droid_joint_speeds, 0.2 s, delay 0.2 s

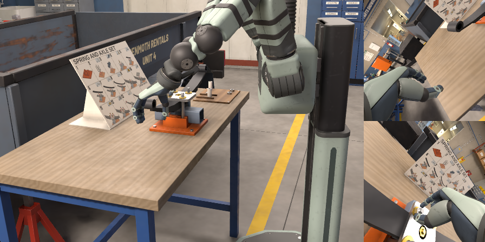R joints 150 -5 50 116 59 -13 45, 458 -62 944, 2 -2 -100, 88 -48 3, 9, tips 12 24 104, 13 54 105, 6 38 52, -8 36 47. L joints 168 10 -44 116 -36 -22 -37, 433 382 997, 0 -1 -100, -97 25 0, 40, tips 37 -22 103, 17 -75 105, 6 -75 107, -11 -74 102. Torso joints 633. Base. Camera 232 1479 1388, 11 -93 -34, -99 -10 -3

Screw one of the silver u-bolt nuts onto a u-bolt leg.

[-0.14, 0.97, -0.29, 0.12, -1.08, 0.23, -2.58, 0.81, 0.000, -0.006, 0.000, 0.000, 0.009, -0.001, 0.000, 0.000, 0.000, 0.000, 0.000, 0.000, -0.01, 0.02, -0.01, -0.02, 0.00, -0.01, -0.01, 0.50, 0.000, 0.000, 0.000, 0.000, 0.000, 0.000, 0.000, 0.000, 0.000, 0.000, 0.000, 0.000, 0.000, 0.000, 0.000, 0.00]
